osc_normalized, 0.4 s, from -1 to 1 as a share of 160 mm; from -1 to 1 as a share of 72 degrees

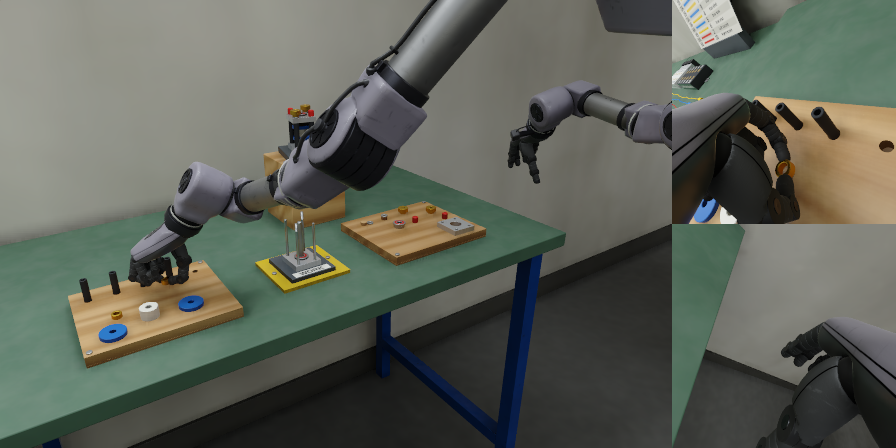R 612 -204 945, 4 -22 -97, 99 -12 7, 96, tips 15 -12 123, 26 105 124, 5 106 125, -16 106 122, -40 102 103. L 403 698 889, 0 0 -100, -38 -93 0, 5, tips 15 -32 108, 22 -58 110, 5 -45 63, -12 -48 86, -28 -40 51. Base. Camera -494 620 1365, 88 -25 -40, -28 -96 -3

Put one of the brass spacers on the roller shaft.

[0.000, 0.000, 0.000, 0.000, 0.000, 0.000, -1.00, 0.000, 0.000, 0.000, 0.000, 0.000, 0.000, 0.000, 0.000, 0.000, 0.000, 0.000, 0.000, 0.000, 0.000, 0.000, 0.007, -0.047, 0.040, 0.000, 0.000, 0.003, 1.00, 0.000, 0.000, 0.000, 0.000, 0.000, 0.000, 0.000, 0.000, 0.000, -0.009, -0.063, 0.060, 0.000, 0.000, 0.000, 0.000, 0.000, 0.000]
